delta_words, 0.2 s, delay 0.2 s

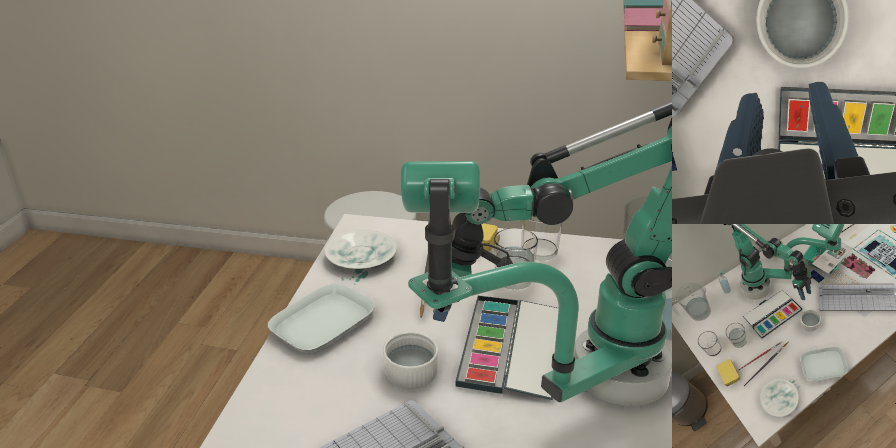R 107 665 886, -28 96 4, 9 -2 100, 30. Camera 819, -4 50 87, 100 8 0

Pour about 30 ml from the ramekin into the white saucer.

R left 18 down 44 near 4 tipaway 3 ccw 14 tipleft 3
